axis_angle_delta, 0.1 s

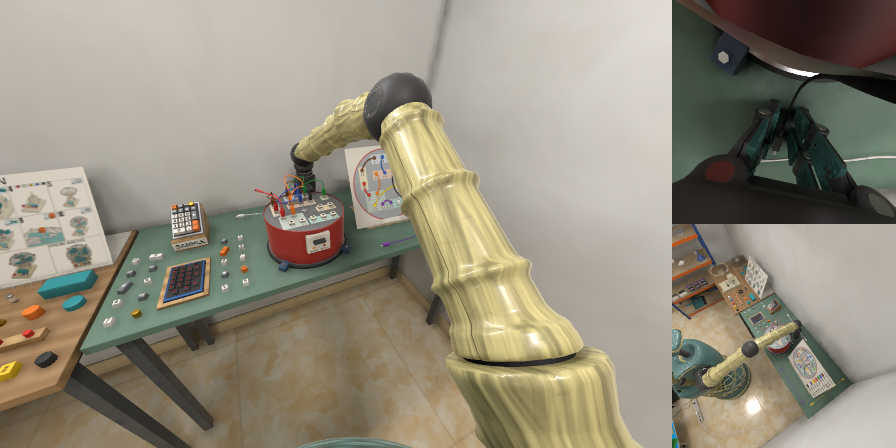R 949 -165 18, 0 0 -100, 29 96 0, 21. Base. Head -18 34. Camera 134 -28 495, 79 -26 -56, -31 -95 0

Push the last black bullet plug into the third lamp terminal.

position: 0.1 0.1 0.0; rotation: -0.29 0.26 -0.92 0.1; gripper: 0.9
